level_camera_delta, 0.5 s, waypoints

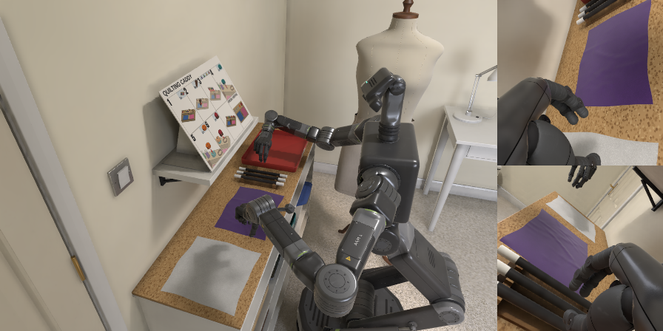R 52 866 1379, -13 92 -37, -30 -39 -87, 22, tips 15 28 124, 24 64 125, 6 66 125, -10 40 66, -21 39 60. L -20 822 856, -16 99 6, 23 9 -97, 44, tips 15 -17 124, 24 -76 126, 6 -76 125, -10 -40 67, -22 -39 59. Base. Camera 961, -2 55 84, 100 3 0

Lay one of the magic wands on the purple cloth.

R499501507500499500501t500500500i500501500m500500500r500500501l500501500 L501504495500505501501t500500500i500500500m500500500r500500500l500500500 B500500500
